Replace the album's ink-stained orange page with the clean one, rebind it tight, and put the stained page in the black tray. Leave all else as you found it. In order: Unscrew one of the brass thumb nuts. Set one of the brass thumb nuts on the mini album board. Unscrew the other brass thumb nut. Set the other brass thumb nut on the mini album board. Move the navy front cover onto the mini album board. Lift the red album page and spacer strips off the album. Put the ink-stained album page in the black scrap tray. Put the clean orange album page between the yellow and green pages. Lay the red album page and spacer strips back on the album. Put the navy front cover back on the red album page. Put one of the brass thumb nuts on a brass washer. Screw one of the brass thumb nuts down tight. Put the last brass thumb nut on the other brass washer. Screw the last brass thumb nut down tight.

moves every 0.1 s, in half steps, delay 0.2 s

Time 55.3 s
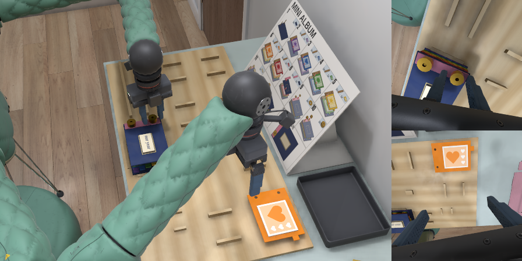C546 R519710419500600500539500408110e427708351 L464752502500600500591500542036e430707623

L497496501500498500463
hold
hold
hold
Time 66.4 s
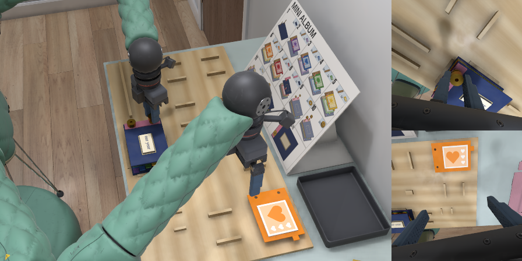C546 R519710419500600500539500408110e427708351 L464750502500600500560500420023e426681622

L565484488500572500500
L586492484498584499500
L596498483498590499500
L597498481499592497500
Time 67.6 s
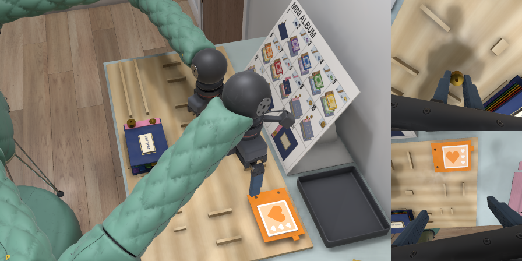C546 R519710419500600500539500408110e427708352 L504755494500600500420500440023e435698602

hold
hold
L497514501
L497528501
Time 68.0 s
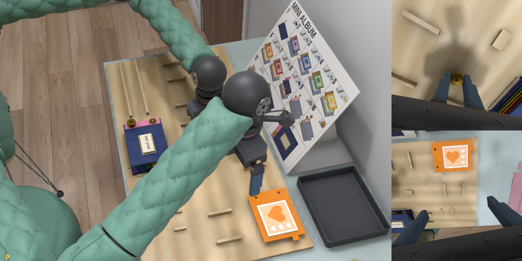C546 R519710419500600500539500408110e427708351 L503759494500600500413500451023e436701602

L497522501
hold
L497496501
hold
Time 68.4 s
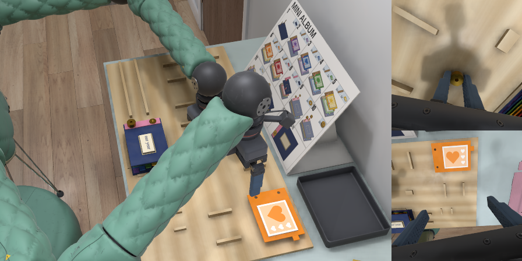C546 R519710419500600500539500408110e427708351 L503764494500600500413500451023e436703602

L497496501500502500514
L497496501500502500513
hold
hold
L497494501
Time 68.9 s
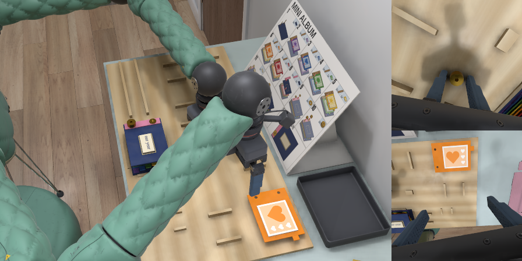C546 R519710419500600500539500408110e427708351 L503764494499600500412500452036e436703602

L497484501
L497468501500502500500
L499450502500522500500
L499434502498542499500
L497426501498554499500
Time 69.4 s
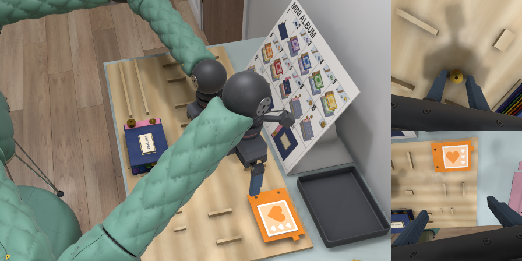C546 R519710419500600500539500408110e427708351 L503762494499600500412500452036e436702602

L487426502500560500500
L456444504500574500500
L421462507501586498500
L396480510500592500500
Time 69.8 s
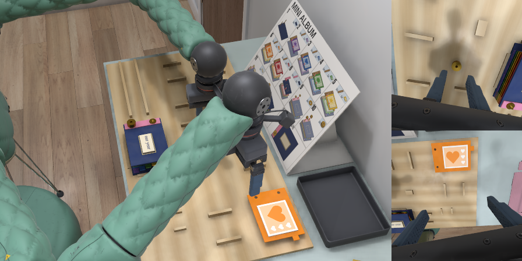C546 R519710419500600500539500408110e427708351 L503747494500600500401500488036e435696602

L387490510500590500500
L384498510500588500500
L381498508502590501500
L383498509501588503500
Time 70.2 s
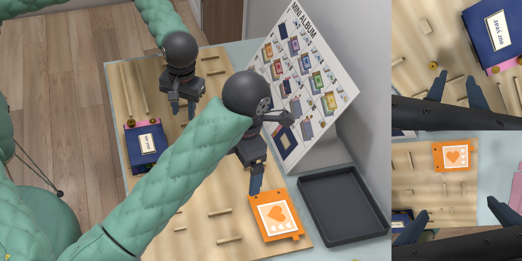C546 R519710419500600500539500408110e427708351 L483742496501600500414501550036e432694612

L384498510501586503500
L402498509499572502500
L427500505499554502500
L459500503501530503500
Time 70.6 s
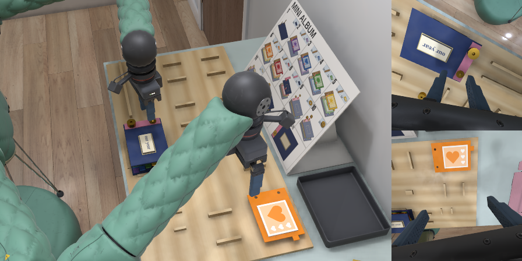C546 R519710419500600500539500408110e427708351 L462742497501600500455500589036e430697620

L486498501502510501500
hold
hold
L496520502500508500500
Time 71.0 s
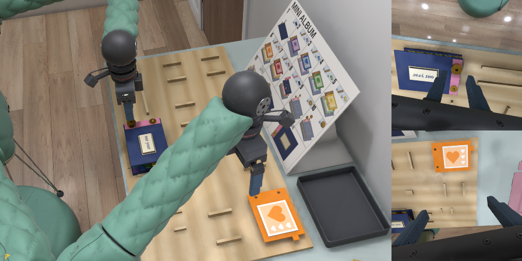C546 R519710419500600500539500408110e427708351 L450742498500600500487500599036e429698622

L497542501500514500500
L497550501500510500500
L497542501500504500500
L497524501
